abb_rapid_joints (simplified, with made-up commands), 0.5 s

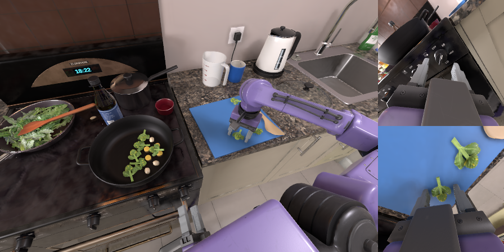R joints 132 95 48 126 -56 -112 126, 379 -380 935, 0 0 -100, -83 -56 0, 58. L joints -12 12 94 105 106 -90 64, 238 -90 848, 99 -17 0, -11 -63 -77, 56. Torso joints 734. Base. Head -26 50. Camera 119 -34 1445, 58 -28 -77, -44 -90 0
T_ROB_R: MoveAbsJ [131.9,94.7,48.2,126.4,-55.7,-112.2,125.8], v10, fine, tool0;
T_ROB_R: g_MoveTo 58.4;
T_ROB_L: MoveAbsJ [-12.0,12.5,94.2,105.4,106.2,-90.3,64.5], v10, fine, tool0;
T_ROB_L: g_MoveTo 56.0;
Set_torso [733.6];
Set_base [0.0,0.0,0.0];
Set_head [-25.9,50.0];

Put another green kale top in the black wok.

T_ROB_R: MoveAbsJ [131.9,94.7,48.2,126.5,-55.7,-112.1,125.9], v10, fine, tool0;
T_ROB_R: g_MoveTo 52.4;
Set_base [0.1,0.0,0.0];
Set_head [-25.8,49.9];
